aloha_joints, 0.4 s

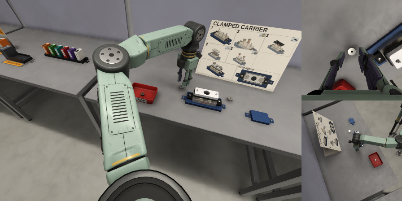R joints -17 107 94 78 73 90 4, 769 -236 53, 0 0 -100, -91 -42 0, 40. Torso joints 618. Camera 235 -8 497, 68 -7 -73, -11 -99 0
[-0.288, 1.864, 1.635, 1.368, 1.267, 1.565, 0.073, 0.33, 0.618]

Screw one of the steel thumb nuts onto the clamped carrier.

[-0.290, 1.859, 1.639, 1.373, 1.273, 1.559, 0.072, 0.33, 0.618]
